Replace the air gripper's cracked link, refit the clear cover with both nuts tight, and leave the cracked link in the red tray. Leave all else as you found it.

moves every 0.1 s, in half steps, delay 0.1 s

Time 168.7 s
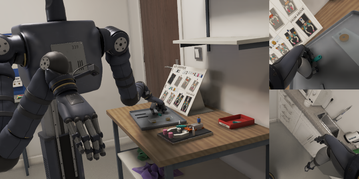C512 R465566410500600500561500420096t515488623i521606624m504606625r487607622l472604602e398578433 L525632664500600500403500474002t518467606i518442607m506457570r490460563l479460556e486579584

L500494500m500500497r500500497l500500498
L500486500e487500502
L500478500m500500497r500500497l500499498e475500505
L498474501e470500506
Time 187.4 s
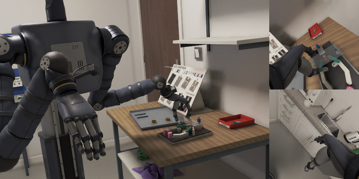C512 R465566410500600500561500420096t515488623i521606624m504606625r487607622l472604602e398578433 L549611583502600496409500459047t515485624i524423625m506423625r490458556l478458551e447578574

hold
hold
hold
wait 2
L497506499e493494507
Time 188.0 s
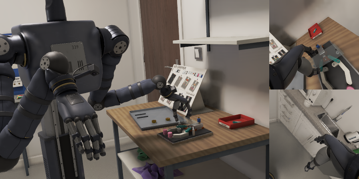C512 R465566410500600500561500420096t515488623i521606624m504606625r487607622l472604602e398578433 L549611583502600496409500459047t515485624i524423625m506423625r490458556l478458551e447578574

L496512501e489490512
L497514502e490488514
L499512503e494490516
L500510500e497492517
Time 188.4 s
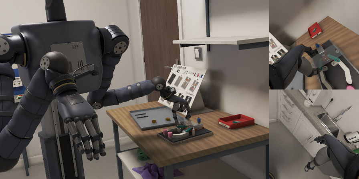C512 R465566410500600500561500420096t515488623i521606624m504606625r487607622l472604602e398578433 L549613583502600496409500459047t515485624i524423625m506423625r490458556l478458551e445577576

L500508500e496492515
Le497494509
hold
L500500500
